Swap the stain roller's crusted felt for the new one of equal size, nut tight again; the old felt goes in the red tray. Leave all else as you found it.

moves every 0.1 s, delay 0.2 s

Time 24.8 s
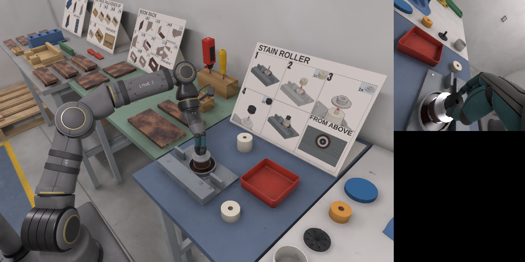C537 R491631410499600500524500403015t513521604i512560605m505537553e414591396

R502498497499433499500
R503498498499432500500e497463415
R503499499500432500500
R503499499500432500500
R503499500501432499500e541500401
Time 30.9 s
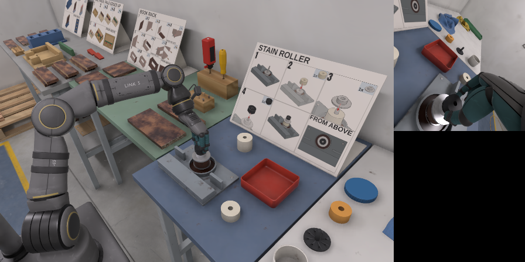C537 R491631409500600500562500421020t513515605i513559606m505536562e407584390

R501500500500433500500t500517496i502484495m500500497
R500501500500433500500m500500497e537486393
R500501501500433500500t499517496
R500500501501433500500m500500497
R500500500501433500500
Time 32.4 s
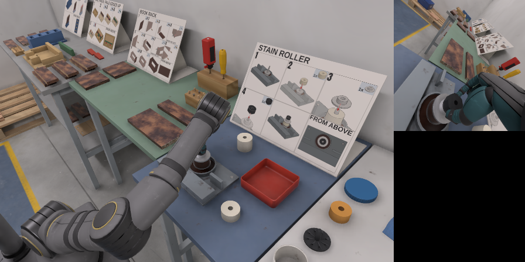C537 R490631410501600500449500586018t512518604i513559605m505537553e459609332

hold
R500500499500491500500
hold
hold
Ri503484496
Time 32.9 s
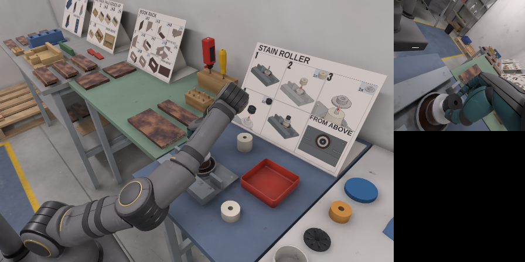C537 R490631410500600501419499559019t513517604i512558605m505538552e462611344

R500500499499501500500t500508499i501492499
R500500499500502500500t501500500i500499500
R501500500500514500500t501499500i500501500
R501500500500535500500t500498500e491495463
R501500500500553500500t500498500i500502500
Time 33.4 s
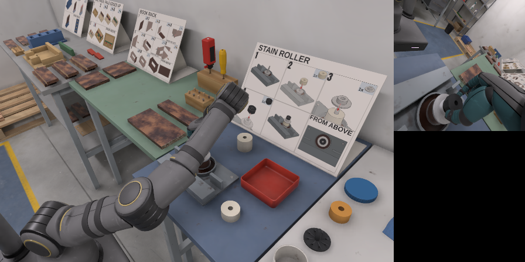C537 R490631410500600500420500561020t513516604i512560605m505538552e462611344

R500499500500563500500t500497500i500502500
R500499500501566500500i500503500e461470449
R500500500501567500500i500502499
R500500500501568500500i500502499m500500501
R500500500501567500500i500502500m500499504e439442499
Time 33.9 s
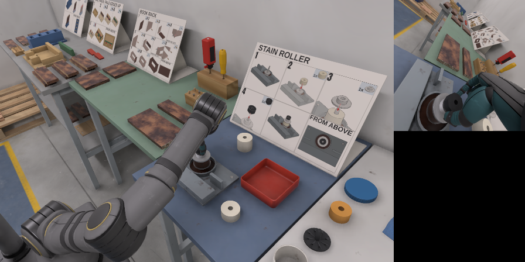C537 R490630410501600499486501599025t513514604i512563605m505538552e454604325

R501501500501567500500m500500505
R501501500501567500500m500500505
R501501500501567500500m500500505
R501501500501568500500m500499504
R501502500500567499500i501500500m500499504
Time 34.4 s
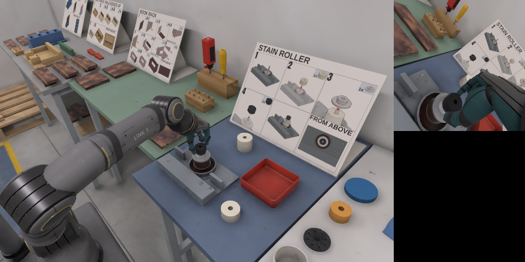C537 R491630409500600499574501567026t513513604i512566605m505538558e429581325

R501501500500566499500
R501499500500566499500
R500498501500566499500
R500500501499566499500e491534594
R499502502499566500500
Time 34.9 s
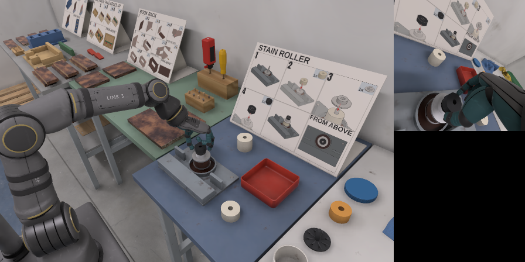C537 R491630409499600500597501476026t513513604i513566605m505537562e405571360

R500503501499566500500
R500503501500567500500e543546549
R500503501500557501500
R500502500500536501500
R499501499
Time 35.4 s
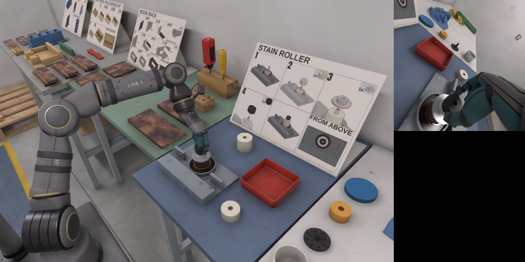C537 R491630409500600500528500404026t513513604i513566605m505537563e412590396

R499500499500505501500
hold
hold
hold
Rt500502500i500498500
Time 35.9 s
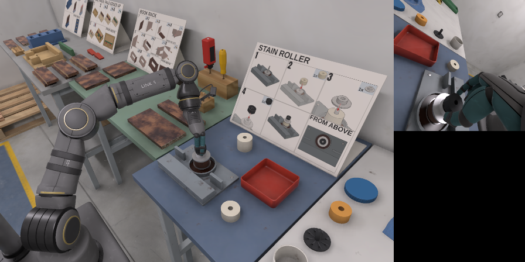C537 R490631409499600500513500401026t513513604i513566605m505537563e416593397

R500499499500499500500t500505500i500495500
R501499499500497500500
R501499500500491500500t500504500i500495500
R501499500500474500500t499499500i499495500
R501499499500455499500t499500500i499500500e462468477
R500499499500441499500t500506499i501494499m500500499
R500500500500435500500t500514497i502488497m500500497
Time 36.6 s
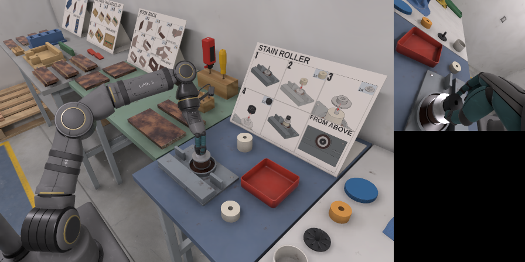C537 R491631409499600500530500405021t513516605i512561606m505537563e410589394

R500501500500433500500t501518496i503484496e478458431
R501501500500434500500i502486496m500500497
R501501500500436500500t500517496i502485496m500500497
R501502501500438500500e538484396
R501503501500438500500m500500497
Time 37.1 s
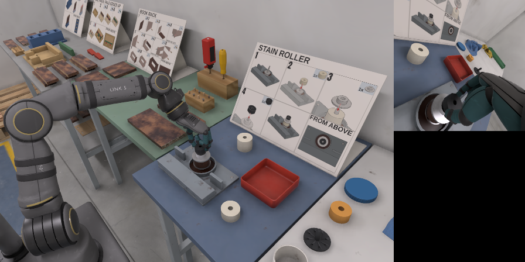C537 R491630409500600500591500459018t514518604i514559605m505537559e401574374

R500501501501437500500t499516496e549514408
R500500501501435500500
R500500500501434500500i502484496m500500498
R501501500500433500500
R501501500500433500500
